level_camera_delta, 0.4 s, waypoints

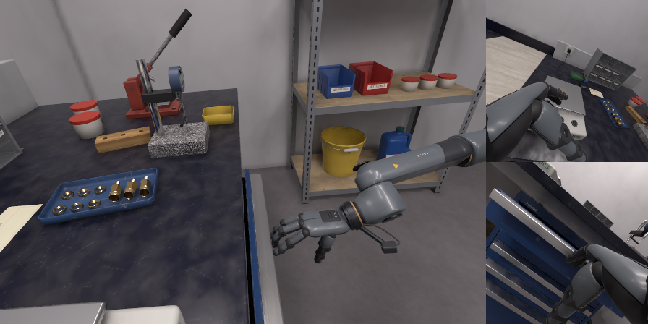R 88 526 405, -49 87 -3, -87 -49 -4, 96, tips 17 -13 122, 29 104 124, 6 104 125, -18 106 121. L -42 140 17, -19 54 82, 94 -14 31, 96, tips 17 13 122, 29 -106 124, 6 -107 125, -18 -107 121. Camera 555, -4 54 84, 100 8 0

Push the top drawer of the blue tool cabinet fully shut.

R444500497500500500500t500500500i500503499m500504499r500502499 L498501500500500500500
